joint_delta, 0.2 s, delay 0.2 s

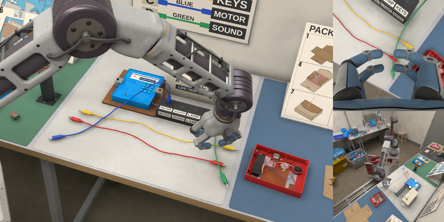R joints 100 48 80 24 54 -19, 255 -667 86, 32 -6 -94, -10 -99 3, 20, tips 19 -18 130, 18 18 130, -18 18 130, -18 -18 131. Torso joints 394. Base. Camera -468 -190 945, 68 -31 -67, -37 -93 6

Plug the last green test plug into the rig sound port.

R481516513313397624501t500500500i500500500m500500500r500500499 B500500500
